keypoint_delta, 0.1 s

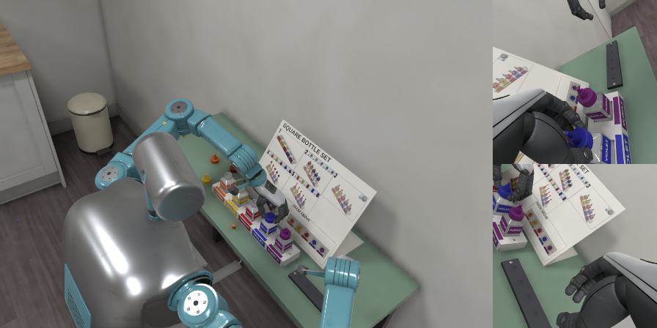R 288 938 602, 0 100 0, 52 0 86, 25, tips 15 27 124, 24 67 125, 6 66 125. L 133 988 876, -1 100 1, -96 -1 29, 24, tips 15 -28 124, 24 -67 125, 6 -68 125. Base. Camera 1092, 4 66 75, 100 -6 0

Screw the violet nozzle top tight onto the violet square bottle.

R500500500498501496503501504t500500500i500500500m500500500 L501501500520501505480500493t501476492i498513496m500512495
